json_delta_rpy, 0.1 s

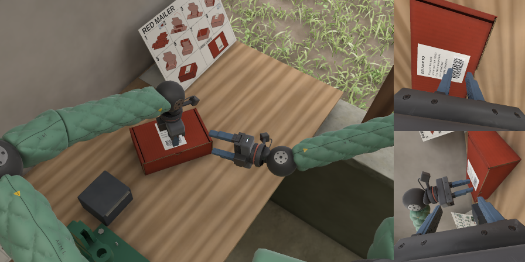R 634 -138 161, 73 67 -14, -10 -9 -99, 80. L 741 -41 103, 0 0 -100, -100 3 0, 30. Base. Camera 41 175 1149, 54 -23 -81, -40 -92 0

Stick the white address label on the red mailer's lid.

{"right": {"position": {"x": -0.9, "y": 0.2, "z": 0.6}}, "left": {"position": {"x": 16.0, "y": 0.2, "z": 14.0}, "rotation": {"roll": 0.0, "pitch": -0.1, "yaw": 0.0}, "grip": 0.54}}
